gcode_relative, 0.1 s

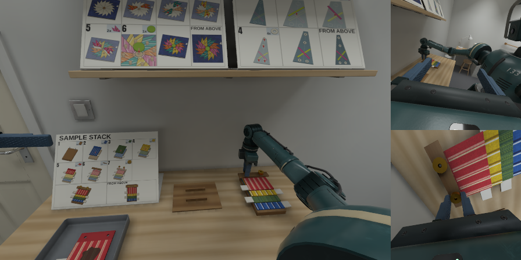R 456 -580 68, -1 2 -100, -77 63 2, 25. L 397 61 414, -39 -92 -7, -92 39 3, 110. Base. Camera 106 -51 534, 76 -51 -39, -56 -83 0

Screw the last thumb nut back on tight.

T1 G91 G1 X0.0 Y0.0 Z0.0 A0.0 B0.0 C-4.8 S19.6
